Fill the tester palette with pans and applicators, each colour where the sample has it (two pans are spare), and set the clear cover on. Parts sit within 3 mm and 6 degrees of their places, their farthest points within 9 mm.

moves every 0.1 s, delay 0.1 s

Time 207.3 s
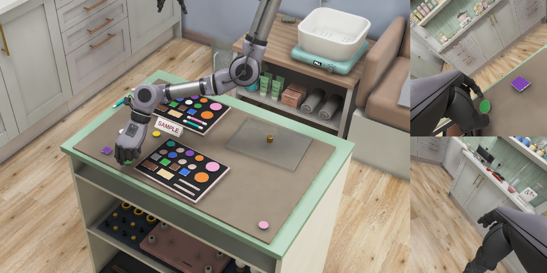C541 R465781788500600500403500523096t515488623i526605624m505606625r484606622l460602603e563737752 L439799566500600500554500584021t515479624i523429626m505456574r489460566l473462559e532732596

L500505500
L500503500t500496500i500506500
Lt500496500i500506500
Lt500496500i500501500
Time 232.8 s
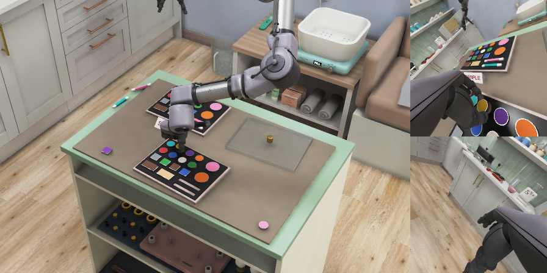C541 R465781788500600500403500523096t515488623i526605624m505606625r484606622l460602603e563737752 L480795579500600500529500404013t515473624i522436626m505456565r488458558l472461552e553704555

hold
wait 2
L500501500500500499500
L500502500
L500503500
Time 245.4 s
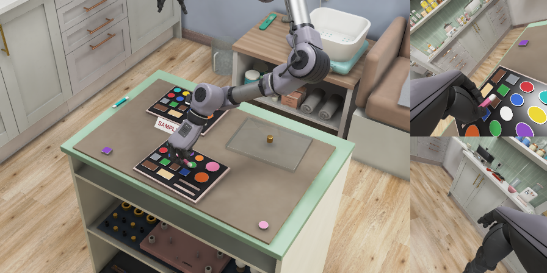C541 R465781788500600500403500523096t515488623i526605624m505606625r484606622l460602603e563737752 L484787550504600501574496568006t515465625i521442625m505445625r488457556l472460551e571696551

L512514469499486503500
L507517481499491502500
L503515492
L502511498500498500500
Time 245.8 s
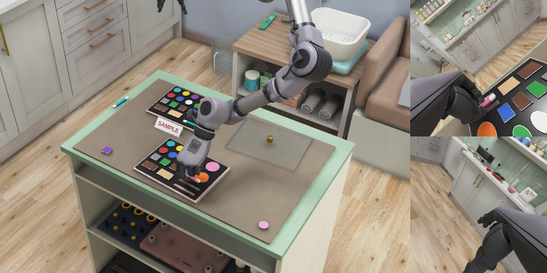C541 R465781788500600500403500523096t515488623i526605624m505606625r484606622l460602603e563737752 L489793539500600500561500579006t515465625i521442625m505445625r488457556l472460551e573700554

L500506500
hold
L500501500
hold
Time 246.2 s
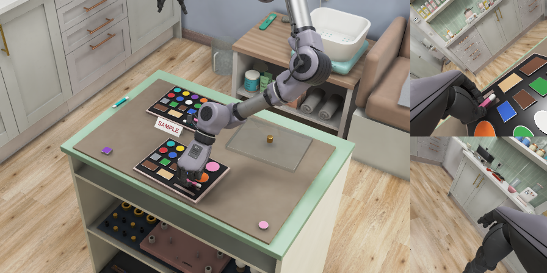C541 R465780788500600500403500523096t515488623i526605624m505606625r484606622l460602603e563737752 L489795539500600500560500580006t515465625i521442625m505445625r488457556l472460551e573702555

hold
hold
hold
L500500501500505500500
L500501501500509500500
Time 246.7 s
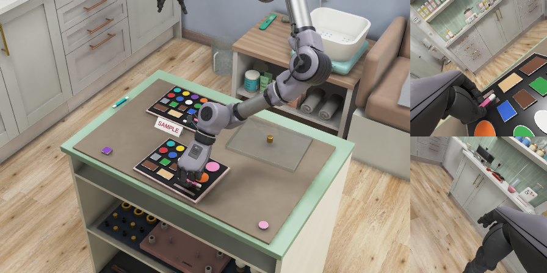C541 R465781788500600500403500523096t515488623i526605624m505606625r484606622l460602603e563737752 L489795538500600500560500580006t515465625i521442625m505445625r488457556l472460551e573702555

L500501500500510500500t500487496
L500502500500508500500
L500502500
L500503500500502500500t500490497i500504498m500506497
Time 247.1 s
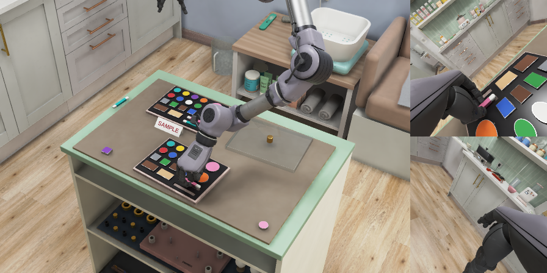C541 R465781788500600500403500523096t515488623i526605624m505606625r484606622l460602603e563737752 L489796539500600500570500571006t515465625i521443625m505445625r488457556l472460551e574701555

L499503500t500497499i500501499m500502499
Lt500501500i500499500m500499500
hold
Lt500501500i500499500m500499500
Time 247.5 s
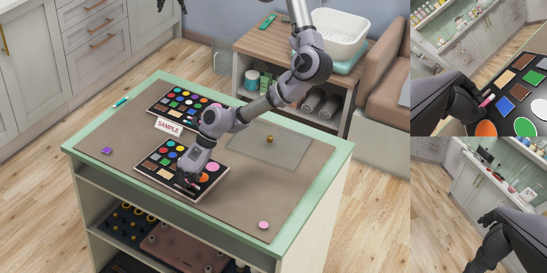C541 R465780788500600500403500523096t515488623i526605624m505606625r484606622l460602603e563737752 L489797539500600500571500571009t515466625i521441625m505444626r488457556l472460551e574702555

Li500499500
Lt500503500i500497500m500497500
Lt500505500i500497500
hold
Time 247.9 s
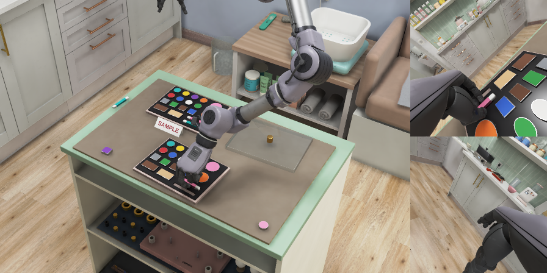C541 R465781788500600500403500523096t515488623i526605624m505606625r484606622l460602603e563737752 L489797539500600500571500571012t515467625i522439625m505442626r488457556l472460551e574702555

Lt500504500i500499500
Li500501500
Li500501500
hold
hold
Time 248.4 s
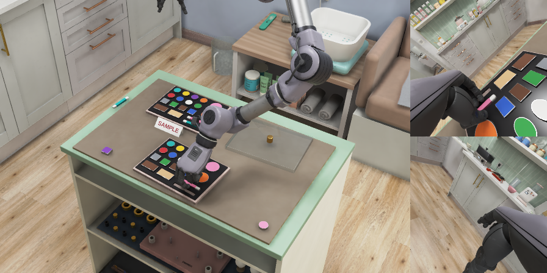C541 R465781788500600500403500523096t515488623i526605624m505606625r484606622l460602603e563737752 L489797539500600500571500571016t515471625i522439625m505440626r488457556l472460551e574702555

hold
Lt500499500
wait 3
Lt500499500
hold
hold
L500495500t500499500
L499490501t499500500i500498500m500497500r500501502l500501501
L495483508500503500500t500501500m500496500r500501505l500501504
L490479518500507500500i500498500r500501505l500501504
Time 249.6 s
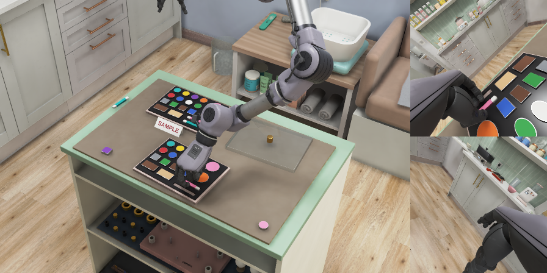C541 R465781788500600500403500523096t515488623i526605624m505606625r484606622l460602603e563737752 L488793540500600500571500570018t515470625i522437625m505438626r488458558l472461552e573697552

L482480532500512500500r500501505l500501505
L476486542500515500500t500499499r500501505l500501504
L472492549500517500500r500501504l500501504
L471496550500518500500r500501503
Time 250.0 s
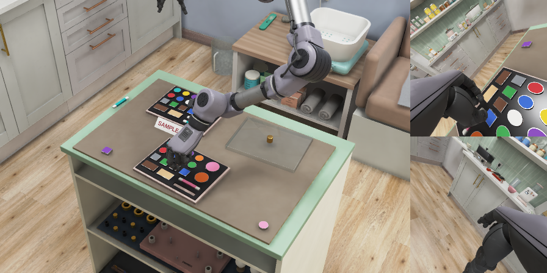C541 R465781788500600500403500523096t515488623i526605624m505606625r484606622l460602603e563737752 L479787555500600500584500555019t515470624i522436625m505436626r489459564l473462558e571700554

L470498550500519500500
L471500550500519500500
L471500550500519500500
L470500551500519500500
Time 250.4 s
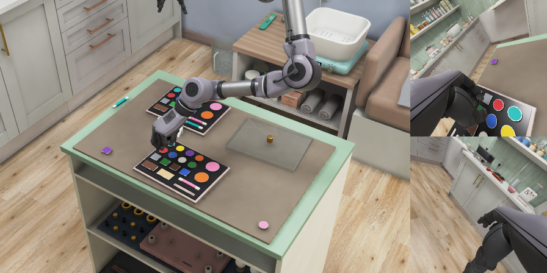C541 R465781788500600500403500523096t515488623i526605624m505606625r484606622l460602603e563737751 L467786575500600500595500531018t515470624i522436625m505436626r489460566l473462559e569718568

L470500550500519500500
L471500550500519500500
L471500550500519500500
L470500551500519500500
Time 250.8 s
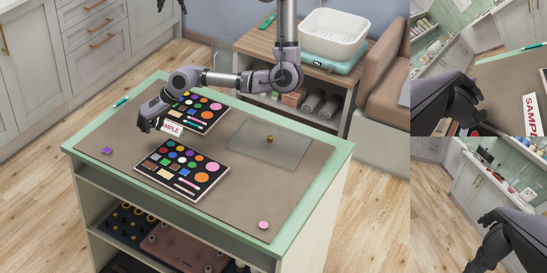C541 R465781788500600500403500523096t515488623i526605624m505606625r484606622l460602603e563737751 L454786596500600500600500505019t515470624i522436625m505436626r489460566l473462559e559731587

L471500549500519500500
L471500550500519500500
L472500549500519500500
L471500550500519500500
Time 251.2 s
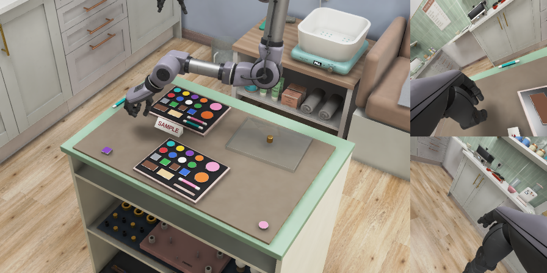C541 R465781788500600500403500523096t515488623i526605624m505606625r484606622l460602603e563737751 L442786616500600500598500478019t515470624i522436625m505436626r489460566l473462559e546738604

L471500549500519500500
L470501550501519500500
L471505549500518500500
L472509548500518500500
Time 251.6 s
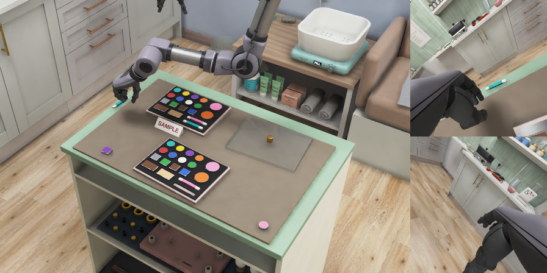C541 R465781788500600500403500523096t515488623i526605624m505606625r484606622l460602603e563737751 L430787637500600500588500453019t515470624i522436625m505436626r489460566l473462559e531737620

L476515541500515500500
L481520533501512500500
L489522520500507501500
L495518509500503501500
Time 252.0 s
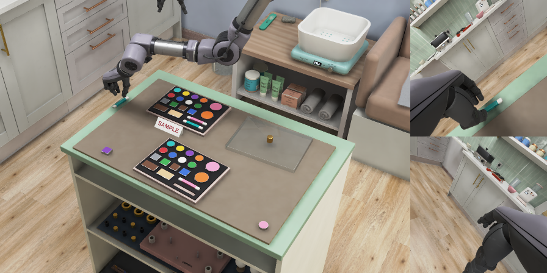C541 R465780788500600500403500523096t515488623i526605624m505606625r484606622l460602603e563737751 L422795651500600500579500438019t515470624i522436625m505436626r489460566l473462559e518732630

L500512501
L500507499
L500503499500500500500
hold
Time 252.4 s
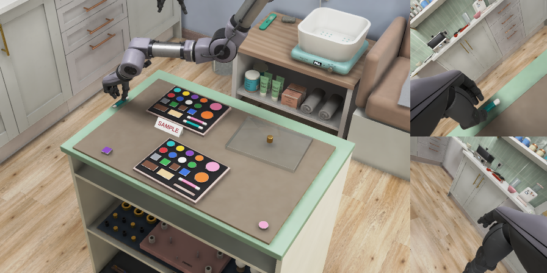C541 R465781788500600500403500523096t515488623i526605624m505606625r484606622l460602603e563737752 L422798651500600500578500438019t515470624i522436625m505436626r489460566l473462559e517731631

L500500500
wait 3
L500503500
L501506500
L501509500
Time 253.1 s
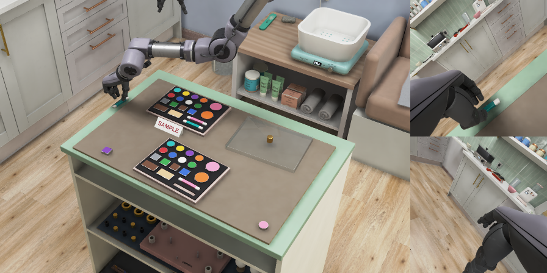C541 R465780788500600500403500523096t515488623i526605624m505606625r484606622l460602603e563737752 L422799651500600500578500438019t515470624i522436625m505436626r489460566l473462559e517731631

L501509500i500501500m500503499
L500507500t500497500i500504500m500506499
L500505500t500497501
L500503500i500504500m500504500
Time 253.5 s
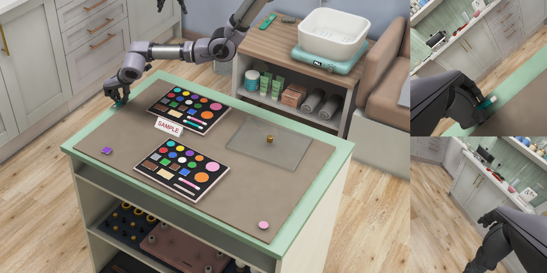C541 R465781788500600500403500523096t515488623i526605624m505606625r484606622l460602603e563737752 L422802651500600500578500438014t515469624i522439625m505441625r489460566l473462559e516730631

Lt500497500i500504500m500504500
Lt500495500i500505500m500504500
L500500500t500496500i500505500m500505500
L500497500t500498499i500501499m500501499
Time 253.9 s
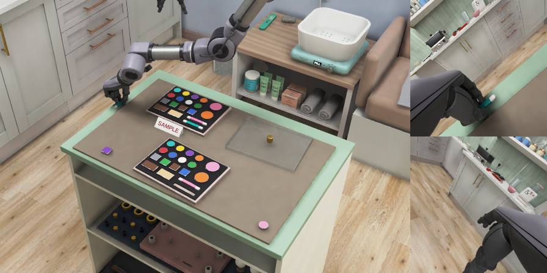C541 R465781788500600500403500523096t515488623i526605624m505606625r484606622l460602603e563737752 L422803651500600500578500438008t515467625i521443626m505444625r489460566l473462559e516730631

L500492499500499500500t500493497i500502498m500502498r500500499l500500499
L502484496500498500500t501488496i500504498m500503498r500500497l500500497
L504477491500497500500t501487496m500505498
L511473479500492500500t501489497i500505499r500500497l500500498
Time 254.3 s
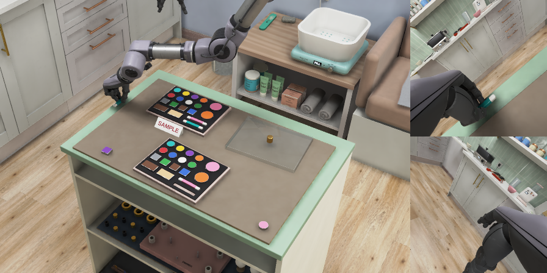C541 R465780788500600500403500523096t515488623i526605624m505606625r484606622l460602603e563737752 L422798650500600500579500439007t515465624i521443625m505444625r489460564l473462557e519732630

L518473466500487500500i500506498m500506497r500500497l500500498
L524478455500483500500l500500498
L526486451500481500500r500500497l500500498
L526492449501480500500
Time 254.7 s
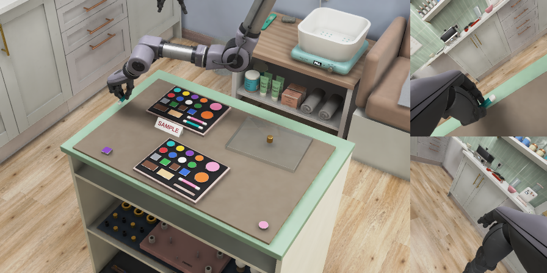C541 R465781788500600500403500523096t515488623i526605624m505606625r484606622l460602603e563737752 L430788636500600499589500455006t515465624i521443625m505445625r489460560l473462555e533737618

L527495448501480500500r500499497l500499498
L527498448500480499500
L527500449500481499500
L527500449500480500500r500499499l500499498
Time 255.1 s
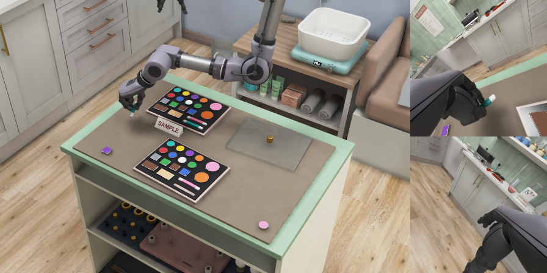C541 R465781788500600500403500523096t515488623i526605624m505606625r484606622l460602603e563737752 L441786615500600500598500482006t515465624i521443625m505445625r488459557l473461553e547737601

L527500448499480500500
L527500448499480500500
L526500449500480500500
L527501448500479500500
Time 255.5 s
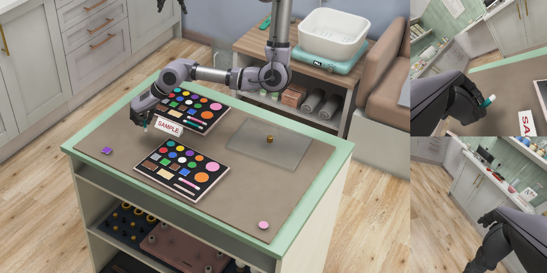C541 R465780788500600500403500523096t515488623i526605624m505606625r484606622l460602603e563737752 L453786594500600500599500510006t515465624i521443625m505445625r488458557l472461551e559730584

L527500448500480500500
L527500448500480500500
L527500448500480500500
L527501448500479500500
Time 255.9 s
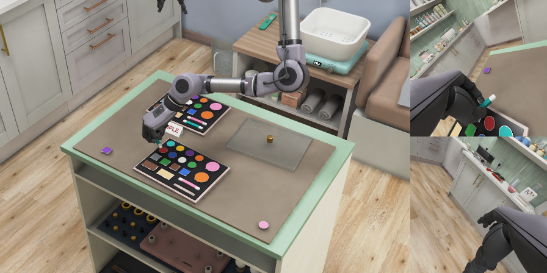C541 R465781788500600500403500523096t515488623i526605624m505606625r484606622l460602603e563737752 L464786573500600500593500538006t515465624i521443625m505445625r488458557l472461551e567717567

L527500448500480500500
L527501449500480500500
L526502449500480500500
L526505450500480500500
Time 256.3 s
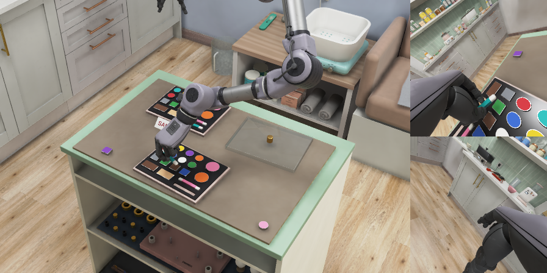C541 R465781788500600500403500523096t515488623i526605624m505606625r484606622l460602603e563737752 L475786551500600500578500562006t515465624i521443625m505445625r488458557l472461551e568701554

L524509454500482500500
L518514466500486500500
L512518478499491499500
L506516491
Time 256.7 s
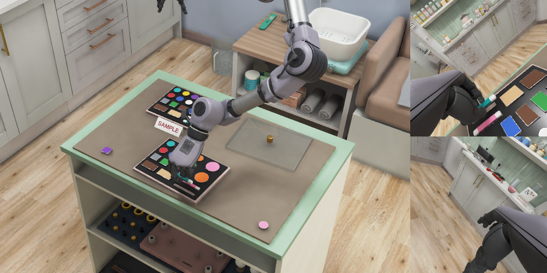C541 R465781788500600500403500523096t515488623i526605624m505606625r484606622l460602603e563737752 L484791535500600500562500578006t515465624i521443625m505445625r488458557l472461551e569699552

L502511497500498500500
L500506499
L499503500
hold
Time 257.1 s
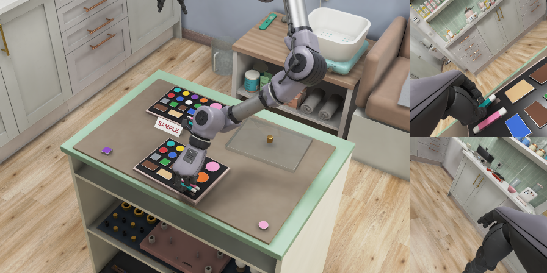C541 R465781788500600500403500523096t515488623i526605624m505606625r484606622l460602603e563737752 L485795533500600500560500580006t515465624i521443625m505445625r488458557l472461551e570703555

hold
L500500500
hold
hold
L500500500500504500500
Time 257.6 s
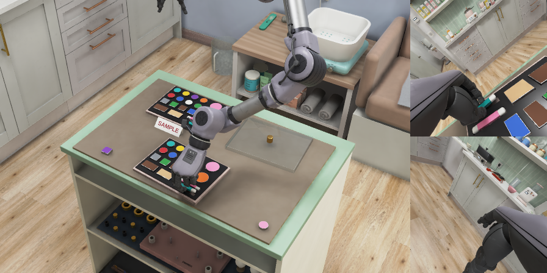C541 R465781788500600500403500523096t515488623i526605624m505606625r484606622l460602603e563737752 L485795533500600500560500580006t515465624i521443625m505445625r488458557l472461551e570703555

L500501500500507500500
L500501500499507500500
L500502500500505500500
L500503501500503500500
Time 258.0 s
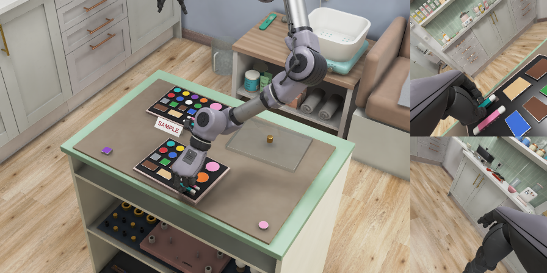C541 R465780788500600500403500523096t515488623i526605624m505606625r484606622l460602603e563737752 L485796533500600500567500574006t515465624i521443625m505445625r488458557l472461551e570702555

L500503500t501492498i500504499m500504499r500499499l500499500
Lt500497499i500501499m500501499r500500499
L500501500t500501500i500499500m500499500r500501500l500501500
Lr500501501l500501500
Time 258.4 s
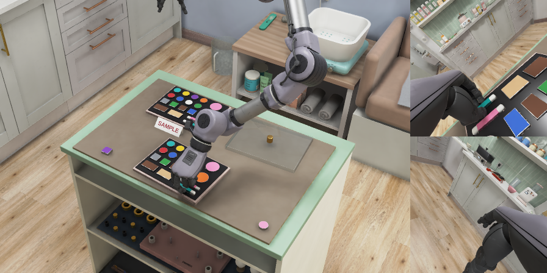C541 R465781788500600500403500523096t515488623i526605624m505606625r484606622l460602603e563737752 L485797533500600500567500574009t515467624i521442625m505443625r488458556l472461551e570703555

L500501500t500501500i500499500m500499500r500500501
Li500499500
Lt500502500i500498500m500498500
L500500500t500502500
Lt500503500
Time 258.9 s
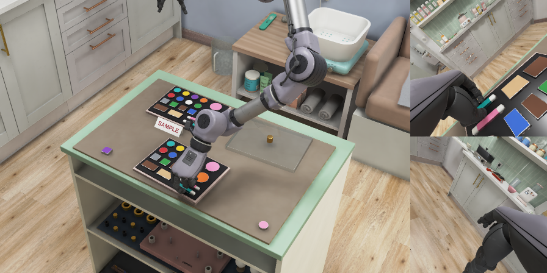C541 R465781788500600500403500523096t515488623i526605624m505606625r484606622l460602603e563737752 L485797533500600500567500574011t515468624i522440625m505442625r488458557l472461551e570703556

hold
hold
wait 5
Lt501501500
hold
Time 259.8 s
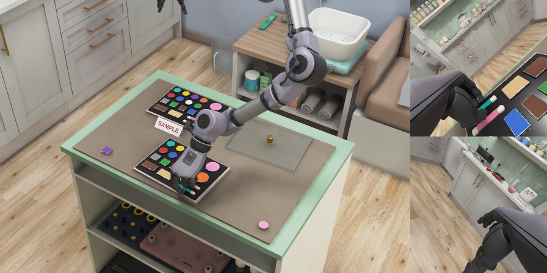C541 R465781788500600500403500523096t515488623i526605624m505606625r484606622l460602603e563737752 L485797533500600500567500574013t515469624i522440625m505441625r488458557l472461551e570703556

hold
hold
L500495500
L501490501t500503501i500498500m500498500
L507483505500497500500t499506500i501494500m500492500r500501504l500501504
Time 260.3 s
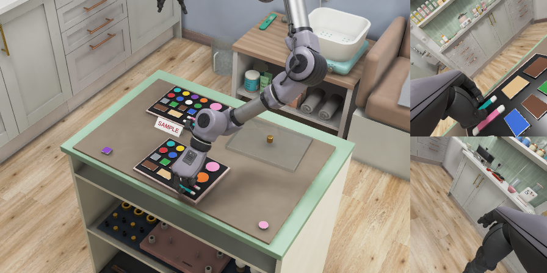C541 R465780788500600500403500523096t515488623i526605624m505606625r484606622l460602603e563737752 L485795533500600500567500574015t516470624i522439625m505441625r488458557l472461551e570701554

L516479512500494500500i501493500m500491500r500502506
L529480521500489500500r500502506l500501505
L539486529500484500500t500501500i500497500r500501505l500501505
L545492534501482500500
